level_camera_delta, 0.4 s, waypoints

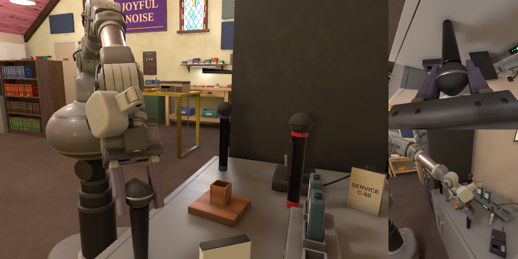R -84 203 382, 23 84 -49, 90 0 43, 47. Camera 233, 0 20 98, 100 -1 0

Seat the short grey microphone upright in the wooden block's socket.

R500500500500500500490
